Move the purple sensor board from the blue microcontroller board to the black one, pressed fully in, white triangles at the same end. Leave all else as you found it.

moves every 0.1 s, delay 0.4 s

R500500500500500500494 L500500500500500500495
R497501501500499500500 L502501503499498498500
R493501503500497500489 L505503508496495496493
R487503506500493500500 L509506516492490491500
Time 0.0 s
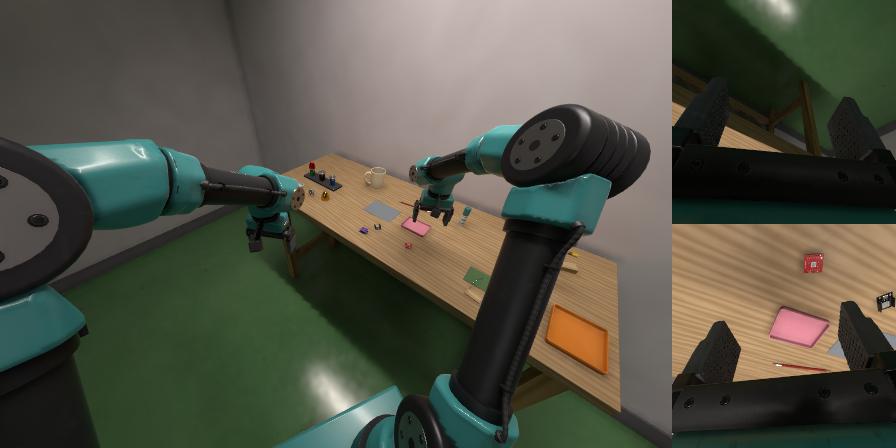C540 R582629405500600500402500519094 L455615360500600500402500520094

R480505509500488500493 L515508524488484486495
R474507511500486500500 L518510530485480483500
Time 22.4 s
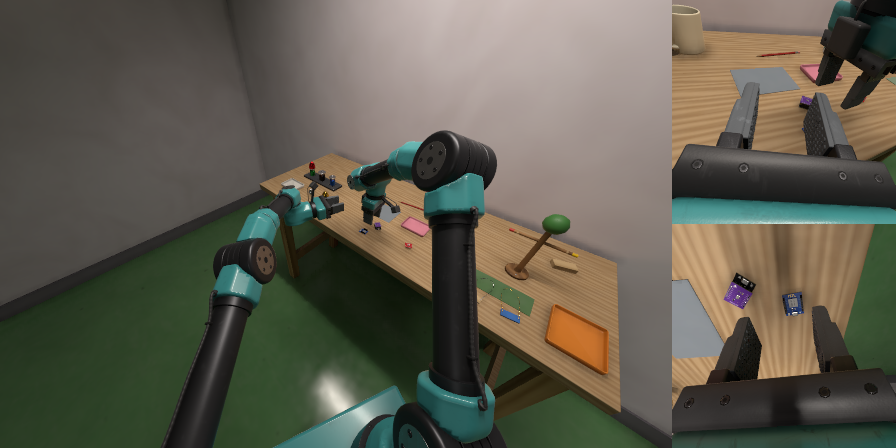C540 R535644427500600500439500420050 L504633440593498537537500407044

hold
hold
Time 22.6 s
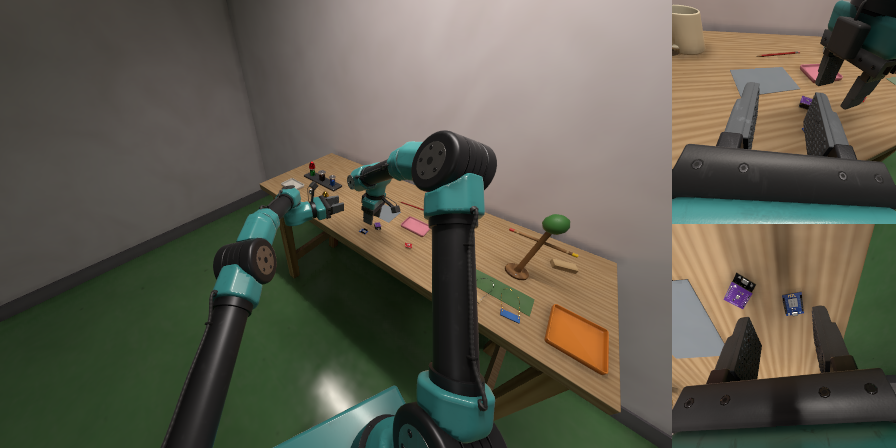C540 R535645427500600500439500420050 L504633440593498537537500407044

done
